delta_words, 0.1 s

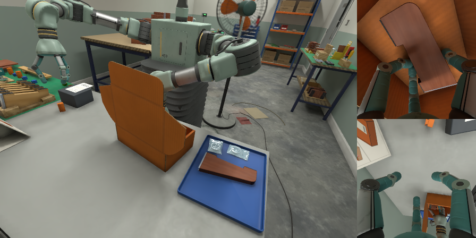R -471 278 662, 7 97 -25, 91 4 42, 73, tips 0 -45 147, 38 22 147, -38 22 147. L -52 458 551, 0 100 0, -62 0 -78, 46, tips 0 65 145, 14 -9 143, 0 -11 145. Base. Camera 476, 4 55 84, 100 -8 0

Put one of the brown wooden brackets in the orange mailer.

R right 0 open 1t500500500i500500500m500500500 L up 1 open 4t500503500i503499500m496499500 B500500500
